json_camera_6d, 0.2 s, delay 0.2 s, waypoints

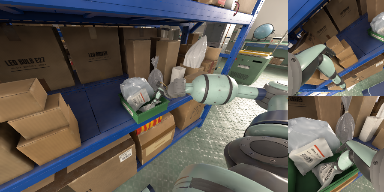R 59 31 608, -49 68 55, 16 -56 82, 21, tips 18 37 123, 21 98 126, 4 47 126, -12 69 122. L -289 45 144, -1 83 56, 56 47 -68, 96, tips 15 12 123, 21 -106 124, 4 -106 125, -13 -107 122. Camera 429, 1 -83 -56
{"right": {"position": [0.059, 0.031, 0.608], "rotation": [-0.860, -0.483, -0.164, 0.157, -0.556, 0.816], "gripper": 0.021, "thumb": [0.018, 0.037, 0.123], "index": [0.021, 0.098, 0.126], "middle": [0.004, 0.047, 0.126], "ring": [-0.012, 0.069, 0.122]}, "left": {"position": [-0.289, 0.045, 0.144], "rotation": [0.827, -0.309, 0.469, 0.562, 0.467, -0.683], "gripper": 0.096, "thumb": [0.015, 0.012, 0.123], "index": [0.021, -0.106, 0.124], "middle": [0.004, -0.106, 0.125], "ring": [-0.013, -0.107, 0.122]}}

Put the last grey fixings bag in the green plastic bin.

{"right": {"position": [0.059, 0.031, 0.608], "rotation": [-0.860, -0.483, -0.163, 0.157, -0.556, 0.816], "gripper": 0.017, "thumb": [0.016, 0.040, 0.123], "index": [0.021, 0.099, 0.127], "middle": [0.005, 0.045, 0.124], "ring": [-0.012, 0.069, 0.122]}, "left": {"position": [-0.289, 0.046, 0.143], "rotation": [0.827, -0.308, 0.471, 0.563, 0.466, -0.683], "gripper": 0.096, "thumb": [0.015, 0.012, 0.123], "index": [0.021, -0.106, 0.124], "middle": [0.004, -0.106, 0.125], "ring": [-0.013, -0.107, 0.122]}}
